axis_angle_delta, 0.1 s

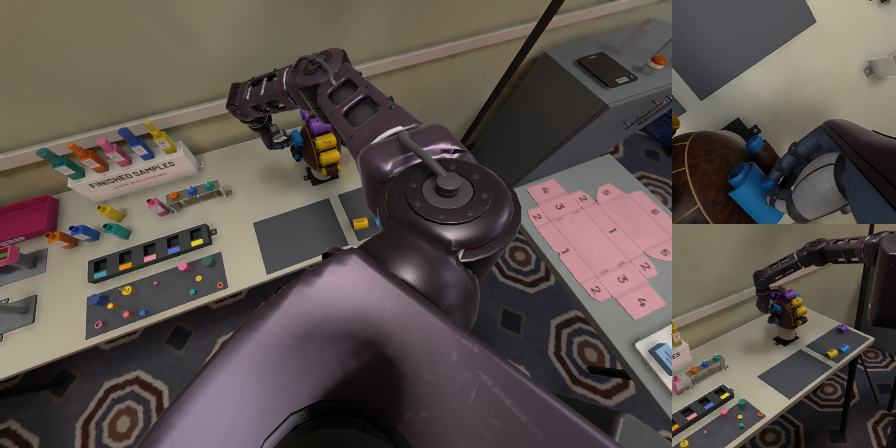R 536 -373 982, -18 -81 -56, 27 50 -82, 1, tips 12 31 104, 19 45 105, 5 44 105, -8 36 47, -18 35 43. Base. Head -51 66. Camera 89 -43 1551, 25 -32 -91, -78 -63 0

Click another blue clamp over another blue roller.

position: -0.2 -0.2 -0.3; rotation: -0.13 0.99 0.01 0.1; gripper: 0.0; thumb: 0.3 2.0 -0.8; index: -0.1 -0.8 -0.3; middle: -0.1 -0.9 -0.4; ring: 0.0 0.0 0.0; little: 0.0 0.0 0.0
base: 0.0 0.0 0.0
head: 0.2 -0.1
